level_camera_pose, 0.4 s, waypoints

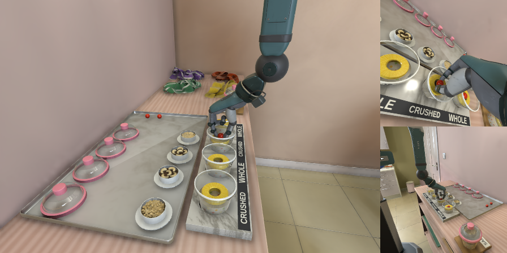R 88 308 538, 0 100 0, -90 0 44, 6, tips 15 32 124, 16 62 125, 7 44 66. Base. Camera 375, -1 46 89, 100 2 0
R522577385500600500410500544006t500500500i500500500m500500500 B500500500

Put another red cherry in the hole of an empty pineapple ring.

R522577385500600500410500544009t500498500i500502500
